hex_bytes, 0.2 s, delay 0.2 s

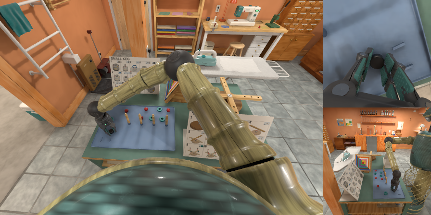R -346 733 410, 0 100 0, -73 0 -68, 29. Base. Head 3 50. Camera 1564, 0 77 64, 100 0 0

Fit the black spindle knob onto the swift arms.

7FE7FF79D800800800D17800800800800800
